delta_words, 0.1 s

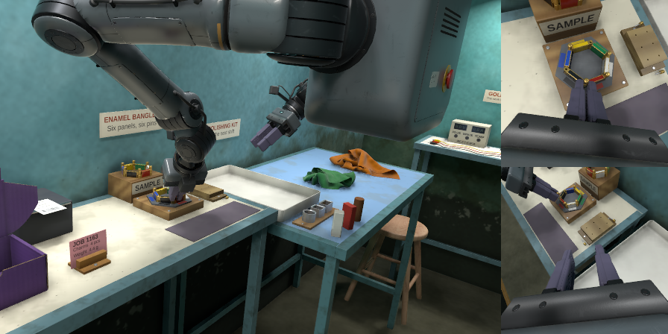R 52 276 1201, -66 68 -32, -43 0 90, 35. L -151 378 1007, -26 79 56, 90 -1 43, 7. Base. Camera 436, 3 28 96, 100 -9 0

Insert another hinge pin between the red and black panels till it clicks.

R right 0 L down 3 close 7 B500500500
